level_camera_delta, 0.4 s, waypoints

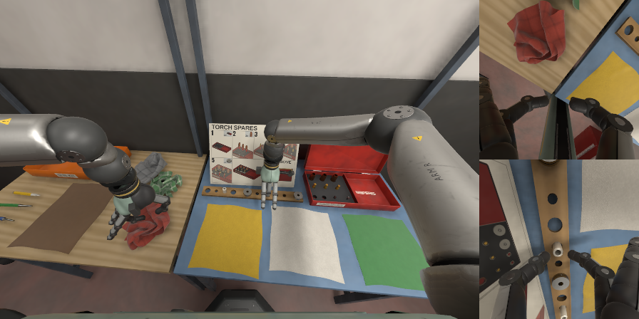R 126 616 418, 0 99 -10, -7 -10 -99, 27, tips 0 -23 145, 23 103 129, 0 21 146, -23 102 129. L -274 475 225, -1 100 0, 90 1 44, 28, tips 0 24 129, 23 -102 129, 0 -22 131, -23 -103 129. Base. Head 0 45. Camera 669, 0 71 70, 100 0 0

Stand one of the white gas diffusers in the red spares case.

R500514500500500500499t500500500i500499501m500500500r500500500 L500500500500500500501t500501501i500500500m500500500r500500500 B500500500
